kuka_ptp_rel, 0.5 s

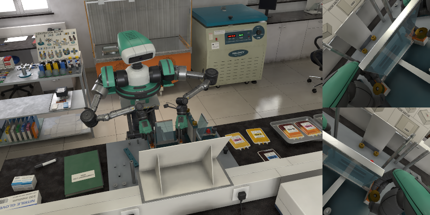R joints 62 32 -74 126 27 -92 83, 415 9 82, 0 13 -99, 100 1 0, 23, tips 13 28 124, 24 66 125, 6 67 125, -10 40 62, -21 39 56. L joints 82 76 -88 134 55 -60 47, 415 194 83, -9 3 -100, -94 32 9, 23, tips 17 -28 124, 24 -66 125, 6 -66 125, -9 -40 62, -21 -39 56. Torso joints 239. Base. Camera 1816 -170 1187, -84 15 -52, 20 98 -4

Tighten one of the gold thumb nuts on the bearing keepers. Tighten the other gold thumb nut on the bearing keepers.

R: PTP_REL {A1 7.10, A2 10.12, A3 -1.36, A4 -6.04, A5 31.54, A6 30.88, A7 -51.75}
R: GRIP(23.4)
R: SET_thumb({thumb_x -0.2, thumb_y -1.6, thumb_z 0.2})
R: SET_index({index_x 0.0, index_y -1.4, index_z 0.1})
R: SET_middle({middle_x 0.0, middle_y -1.1, middle_z 0.1})
R: SET_ring({ring_x 0.1, ring_y -0.1, ring_z 3.6})
R: SET_little({little_x -0.8, little_y -0.7, little_z 3.8})
L: PTP_REL {A1 0.20, A2 -12.84, A3 -0.30, A4 -0.14, A5 -8.57, A6 -31.28, A7 50.35}
L: GRIP(22.0)
L: SET_thumb({thumb_x 0.1, thumb_y -1.0, thumb_z -0.4})
L: SET_index({index_x 0.1, index_y 0.4, index_z 0.0})
L: SET_middle({middle_x 0.0, middle_y -0.1, middle_z 0.5})
L: SET_ring({ring_x 0.0, ring_y 0.0, ring_z 3.0})
L: SET_little({little_x -0.3, little_y 0.0, little_z 3.1})
SET_torso({t1 -0.9})
